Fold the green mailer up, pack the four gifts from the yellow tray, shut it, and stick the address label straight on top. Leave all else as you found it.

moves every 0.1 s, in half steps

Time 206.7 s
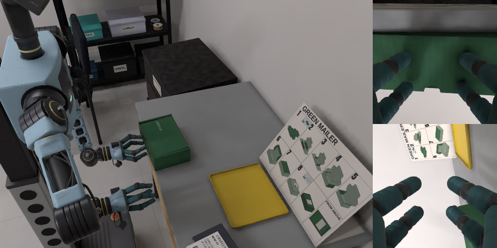C541 R466731416593504537488597519025t518479631i519520631m481520631r481479631e434669356 L450751497596499528472500596049t518533631i519467631m481467631r481533631e368709538

R547502348479486497500 L531500510
R552492348476488503500 L528498511
R558478354477490505500 L528498511
R560468357476492507500 L525498509
R563460361476494507500 L503500504
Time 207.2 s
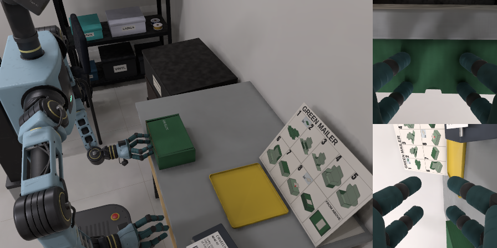C541 R477729386589512544485599503025t518479631i519520631m481520631r481479631e424647346 L456751498596500528472500596049t518533631i519467631m481467631r481533631e371709538

R561464369476496507500 L478498502t500494500i500506500m500506500r500494500
R545494397482498504500 L457486520t500488500i500512500m500512500r500488500
R528532429 L452470546t500488500i500512500m500512500r500488500
R515556451 L453456581t500495500i500505500m500505500r500495500
R512562466 L457446607t500492497i500513496m500513496r500487496
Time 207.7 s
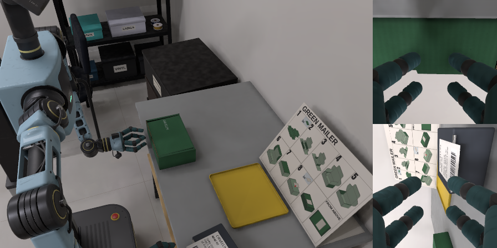C541 R487731363587520545482598491025t518479631i519520631m481520631r481479631e423644346 L447745507596501528472500596027t518521631i519478631m481478631r481522631e364706547

R506544481 L461438620t500497500i500504500m500504500r500496500
R501522494499502502500 L462438618t500490497i500515495m500516495r500485495
L474454584t500500502i500499502m500499502r500501502
L486476542t500492498i500513496m500513496r500487496
Lt500504502i500494503m500493503r500506503
